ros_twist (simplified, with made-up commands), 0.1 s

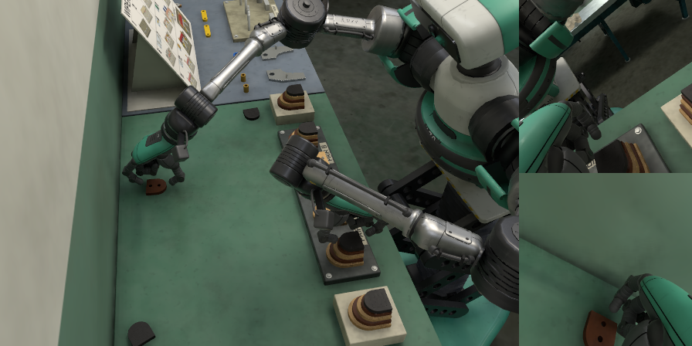R 741 -91 874, 0 0 -100, 95 -30 0, 35, tips 15 12 111, 15 81 112, 6 43 74, -10 40 66, -21 39 60. L 421 191 921, -1 3 -100, 100 -8 -1, 33, tips 16 -14 109, 16 -80 109, 6 -43 74, -10 -40 66, -22 -39 60. Camera 711 658 1624, -18 -68 -71, -96 27 -1

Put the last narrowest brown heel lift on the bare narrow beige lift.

right_twist: {linear: {x: 0.000, y: 0.000, z: 0.000}, angular: {x: 0.00, y: 0.00, z: 0.00}}
right_gripper: {position: 0.036}
right_thumb: {thumb_x: 0.000, thumb_y: 0.000, thumb_z: 0.000}
right_index: {index_x: 0.000, index_y: 0.000, index_z: 0.000}
right_middle: {middle_x: 0.000, middle_y: 0.000, middle_z: 0.000}
right_ring: {ring_x: 0.000, ring_y: 0.000, ring_z: 0.000}
right_little: {little_x: 0.000, little_y: 0.000, little_z: 0.000}
left_twist: {linear: {x: -0.003, y: 0.001, z: -0.017}, angular: {x: 0.00, y: 0.00, z: 0.00}}
left_gripper: {position: 0.033}
left_thumb: {thumb_x: 0.000, thumb_y: 0.000, thumb_z: 0.000}
left_index: {index_x: 0.000, index_y: 0.000, index_z: 0.000}
left_middle: {middle_x: 0.000, middle_y: 0.000, middle_z: 0.000}
left_ring: {ring_x: 0.000, ring_y: 0.000, ring_z: 0.000}
left_little: {little_x: 0.000, little_y: 0.000, little_z: 0.000}
